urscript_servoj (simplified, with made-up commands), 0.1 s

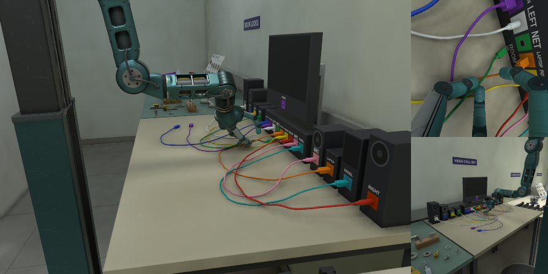R joints 7 0 89 36 -83 35, 485 33 879, 61 4 -79, 46 -83 31, 27, tips 0 -11 153, 38 22 153, -9 5 153. Torso joints 825. Base. Camera 84 -891 1210, 25 92 -30, 96 -27 -3
servoj([0.1222, 0.0051, 1.5541, 0.6321, -1.4555, 0.6065])
rq_move(208)
set_thumb([0.000, -0.011, 0.153])
set_index([0.038, 0.022, 0.153])
set_middle([-0.009, 0.005, 0.153])
set_torso([0.825])
set_base([0.000, 0.000, 0.0000])

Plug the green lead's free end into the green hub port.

servoj([0.0551, -0.0274, 1.5984, 0.6150, -1.3850, 0.7258])
rq_move(211)
set_thumb([0.000, -0.011, 0.152])
set_index([0.038, 0.022, 0.152])
set_middle([-0.007, 0.005, 0.152])
set_base([0.000, 0.000, -0.0001])
